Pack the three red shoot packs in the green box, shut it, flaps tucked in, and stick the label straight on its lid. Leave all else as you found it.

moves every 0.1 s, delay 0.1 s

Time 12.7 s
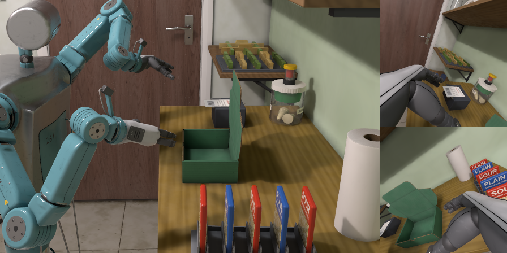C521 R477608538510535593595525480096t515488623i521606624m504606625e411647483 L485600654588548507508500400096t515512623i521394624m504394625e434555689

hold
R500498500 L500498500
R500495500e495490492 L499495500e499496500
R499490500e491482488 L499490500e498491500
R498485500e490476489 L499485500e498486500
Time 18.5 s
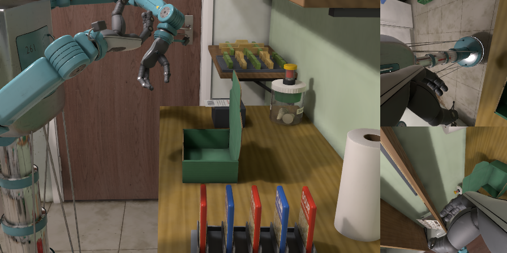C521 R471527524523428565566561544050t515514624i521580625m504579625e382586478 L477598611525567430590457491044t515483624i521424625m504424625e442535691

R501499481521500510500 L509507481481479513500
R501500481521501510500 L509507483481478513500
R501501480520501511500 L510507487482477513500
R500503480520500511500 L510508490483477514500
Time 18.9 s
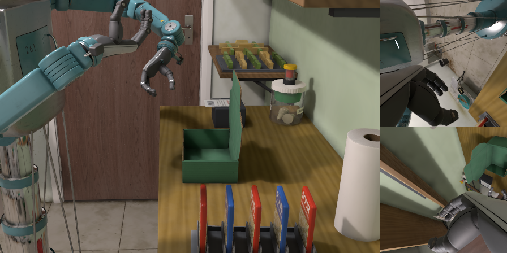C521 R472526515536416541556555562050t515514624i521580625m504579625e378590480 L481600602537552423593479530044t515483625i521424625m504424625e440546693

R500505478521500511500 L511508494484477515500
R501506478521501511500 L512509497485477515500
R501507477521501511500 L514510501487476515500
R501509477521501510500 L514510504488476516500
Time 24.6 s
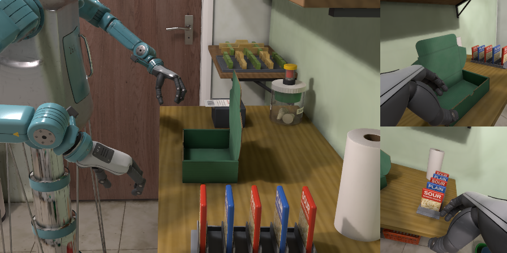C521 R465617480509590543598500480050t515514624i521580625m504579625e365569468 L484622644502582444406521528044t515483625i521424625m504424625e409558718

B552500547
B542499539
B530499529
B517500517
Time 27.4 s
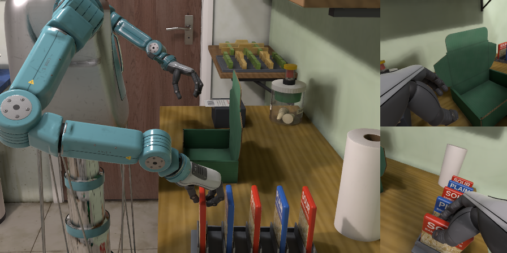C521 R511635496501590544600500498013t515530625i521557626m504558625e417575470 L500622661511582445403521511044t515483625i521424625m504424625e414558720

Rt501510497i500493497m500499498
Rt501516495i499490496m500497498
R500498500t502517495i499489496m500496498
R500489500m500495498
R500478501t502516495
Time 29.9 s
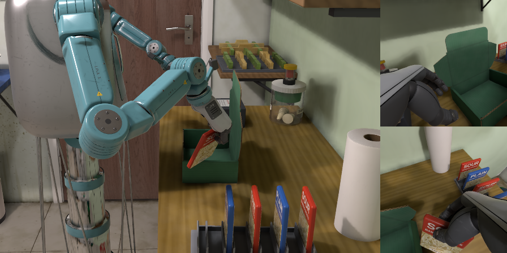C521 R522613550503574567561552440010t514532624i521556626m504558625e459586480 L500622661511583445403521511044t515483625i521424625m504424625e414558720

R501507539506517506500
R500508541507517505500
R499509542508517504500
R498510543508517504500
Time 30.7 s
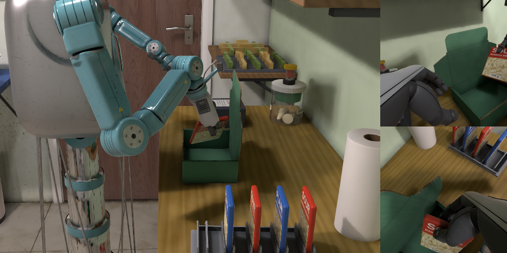C521 R523621586529561574519572433010t514532624i521556626m504558625e462604518 L500622661511583445403521511044t515483625i521424625m504424625e414558720

R497508537506514503500
R498506528505510502500
R499503515503506501500
Rt504516495i499489495
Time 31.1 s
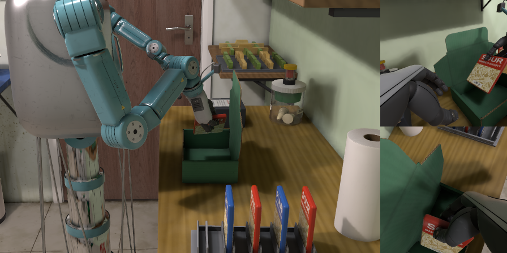C521 R522624601541556572504578437010t514532624i521556626m504558625e460607533 L500622661511582445403521511044t515483625i521424625m504424625e414558720

hold
hold
R500510504
R500521509
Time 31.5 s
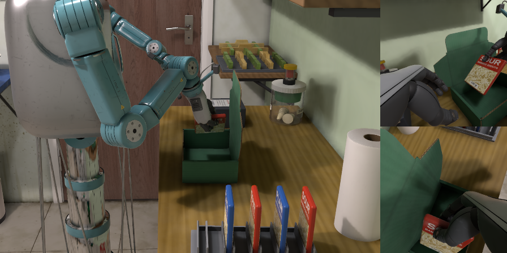C521 R522624603543555571501579438010t514532624i521556625m504558625e459607535 L500622661511582445403521511044t515483625i521424625m504424625e414558720

R500532513
R500537515e496500505
R500534513
R500526509
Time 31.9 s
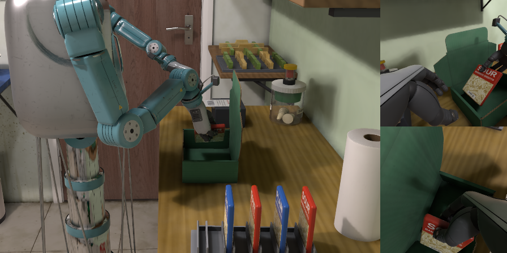C521 R522637608543555571501579438010t514532624i520556625m504558625e457607537 L500622661511582445403521511044t515483625i521424625m504424625e414558720

R499519505
R500514502
R500508500
hold
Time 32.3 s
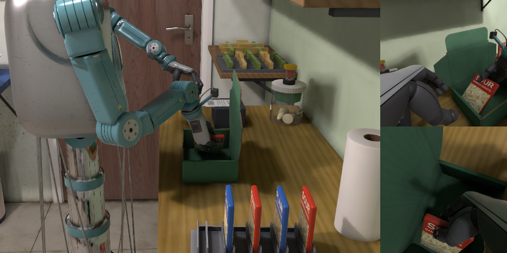C521 R522646611543555571501579438010t515532624i520556626m504558625e456607538 L500622661511582445403521511044t515483625i521424625m504424625e414558720

hold
hold
R500501499497500500500t501508498i500494498m500498499
R500503498493500500500t501500500i500499500m500499500
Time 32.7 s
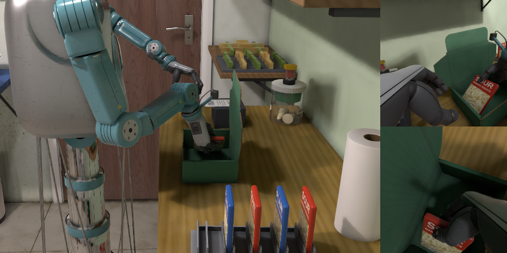C521 R522647611543556571501578438010t515532624i520556626m504557625e456607538 L500622661511582445403521511044t515483625i521424625m504424625e414558720

R500505498491500500500t500499500i500501500m500501500
R500507497491500500500t500498500i500501500m500502500
R500508497490500500500t499498500i500502500m500503500
R500508497490500500500t500497500m500503500e508497507
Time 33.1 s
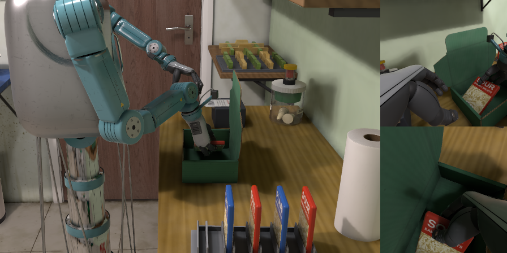C521 R522649609543564564501570429014t516530625i521559626m504559625e457606541 L500622661511582445403521511044t515483625i521424625m504424625e414558720

R500508497490500500500t500493500i500511499m500509500e513495504
R500509497490500500500t500488500i500518498m500514500e516494503
R500509497490500500500t500484500i500524497m500517500e516493504
R499509497490500500500t500487500i500523497m500515500e515493505
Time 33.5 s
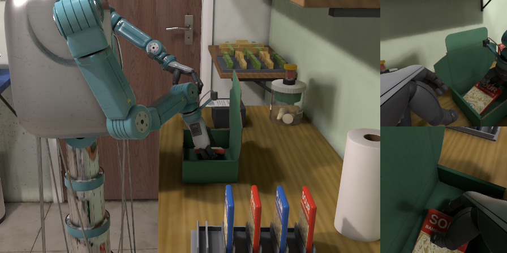C521 R522654608543573553501559419036t516521625i521573625m504570625e462605543 L500622661511582445403521511044t515483625i521424625m504424625e414558720

R499507498490500500500t500493500i500516497e515492506
R500506498491500500500e515492508
R500504498491500500500i500498501e512492509
R500503499491500500500i500492503e510493511
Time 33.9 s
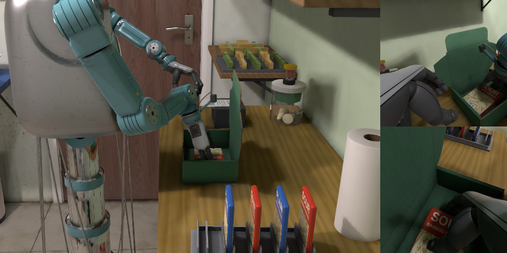C521 R522657606544579542501546411061t515511625i521593622m504582625e468601546 L500622661511582445403521511044t515483625i521424625m504424625e414558720

R500503498491500500500i500491503
R500503497491500500500i500493502
R500501497491500500500i500495501e506493510
R500501496492500500500i501496500
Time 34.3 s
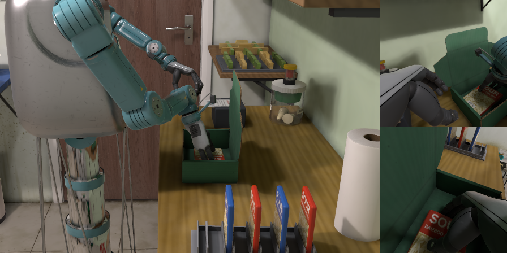C521 R522658605544584533501536407057t515511625i521584625m504582625e471599550 L500622661511582445403521511044t515483625i521424625m504424625e414558720

R500501496493500500500i500498500m501500500
R499502497494500500500i500501500
R500501498496500500500i500501500
hold
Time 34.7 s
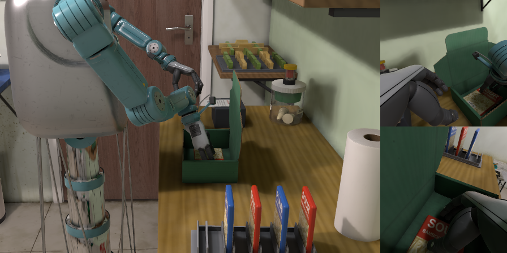C521 R522659603544587523501525403056t515511625i521582625m505583625e473597554 L500622661511582445403521511044t515483625i521424625m504424625e414558720

Rm499500500
hold
R500498500t500502500i500497500m500497500
R500490500501498500500t500504500i500495500m500495500e508498491
R500479500502494499500t500504500m500495500e513498482
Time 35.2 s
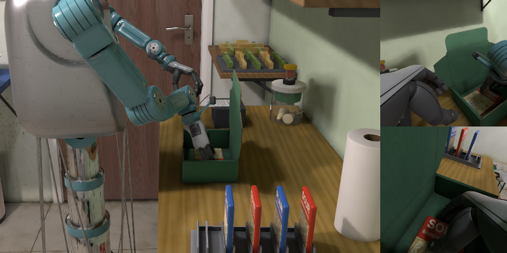C521 R522659603544587523502524403055t515511625i521581625m504582625e473597554 L500622661511582445403521511044t515483625i521424625m504424625e414558720

R500464499504490499500t500502500i500499500m500499500e512501473
R500452498505486498500t500507499i500496500m500498500e510501469
R501447494505484498500t500501500i500499500m500499500e513498467
R501450489504483497500t500507499i500495499m500497499e515494465
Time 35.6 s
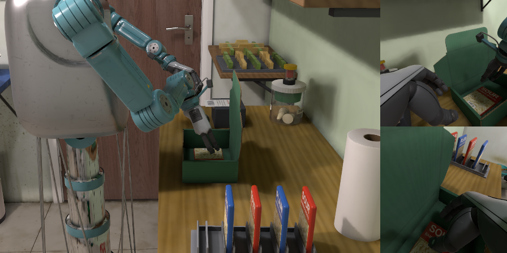C521 R522641603541584535518530406045t516517624i521576625m504578625e478597544 L500622661511582445403521511044t515483625i521424625m504424625e414558720

R501460478502483497500t499499500i500501500m500499500
R501470467499482497500m500501500
R500480457496483496500
R500488451495483496500t500498500m500501500e503486440
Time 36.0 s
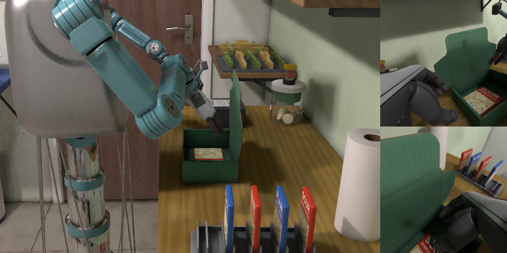C521 R522625593534582546543530415044t515518624i521576625m504577625e483594526 L500622661511582445403521511044t515483625i521424625m504424625e414558720

R499493449494483496500t500499500e499480436
R500494448493483496500e494475436
R501495447494483496500e488470436
R503496446494483496500e483463436
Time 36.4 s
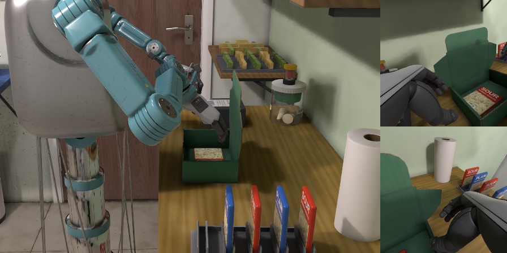C521 R522622571528584546565519426045t515517624i521577625m504577625e482586500 L500622661511582445403521511044t515483625i521424625m504424625e414557720

R507496446495483496500e479456439
R510497446495483496500e474451444
R513499445496483497500e471447452
R515500444496482497500e471446461
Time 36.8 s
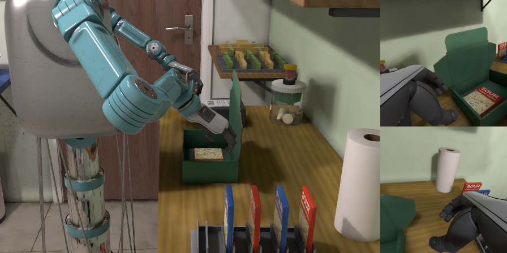C521 R524621551522586546581511442045t515517624i521577625m504577625e474568474 L500622661511582445403521511044t515483625i521424625m504424625e414558720

R518500444497482498500
R520501444497482498500
R521501445498482498500
R519502447498482498500
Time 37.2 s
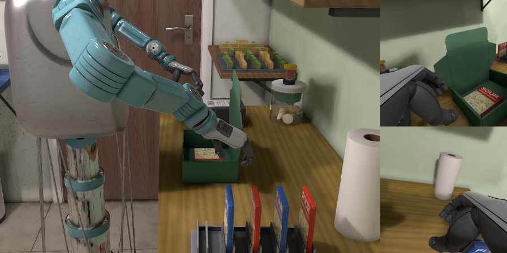C521 R532622524511588546594505468045t515517624i521577625m504577625e462547460 L500622661511582445403521511044t515483625i521424625m504424625e414558720

R515500459498486498500
R511500473499491498500
R508501480499493499500
R507501481499493499500
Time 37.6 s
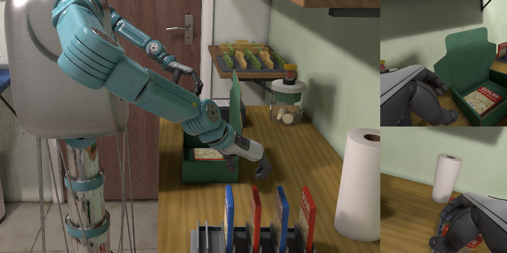C521 R537622509505589546599502484045t515517624i521577625m504577625e458541458 L500622661511582445403521511044t515483625i521424625m504424625e414558720

R508500480499493499500
R508500480499494499500
R507501481499494499500
R506501485499494499500
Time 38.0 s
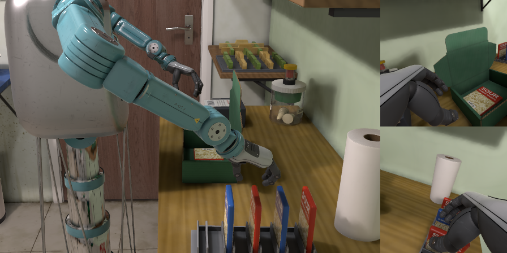C521 R541622499502590545600501494045t515517624i521577625m504577625e458540458 L500622661511582445403521511044t515483625i521424625m504424625e414558720

R503500492
hold
hold
R500500501
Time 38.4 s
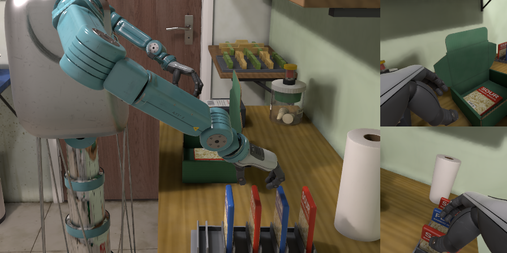C521 R542622496501590544600500498045t515517624i521577625m504577625e459541458 L500622661511582445403521511044t515483625i521424625m504424625e414558720

hold
hold
R500509500t500505500i500495500m500496500
R500517500
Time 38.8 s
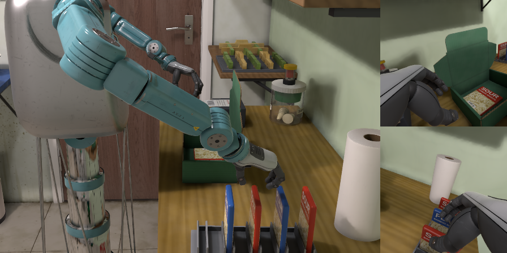C521 R542622496501590544600500498045t515517624i521576625m504577625e459541458 L500622661511582445403521511044t515483625i521424625m504424625e414558720

R500522500t500505500i500495500m500496500
R500522501t500504500i500495500m500496500
R500517500t500504500i500495500m500496500
R500509499t500504500i500495500m500496500
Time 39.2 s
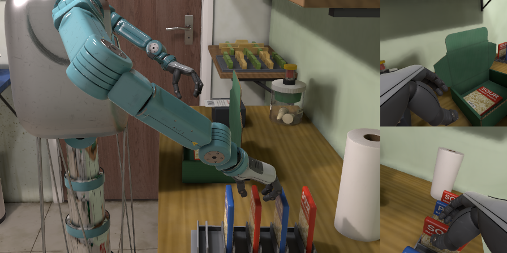C521 R542631496501590544600500499033t515523624i521570625m504572625e461546460 L500622661511582445403521511044t515483625i521424625m504424625e414558720

R500505500t500504500i500495500m500496500
R500504500t500504500i500495500m500496500
R500505500t500504500i500495500m500496500
R500504499t500504500i500495500m500496500
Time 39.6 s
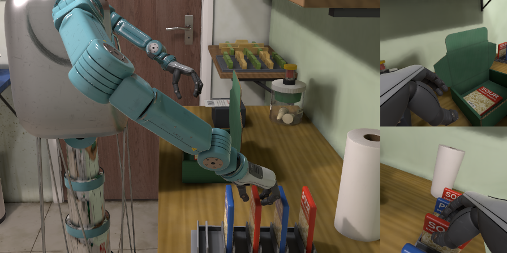C521 R542634496501590544600500498023t515527624i521563625m504567625e462548460 L500622661511582445403521511044t515483625i521424625m504424625e414558720

R500502500t500504500i500494500m500496500
Rt500504500i500494500m500496500
Rt500504500i500494500m500496500
Rt500499500i500499499m500496500
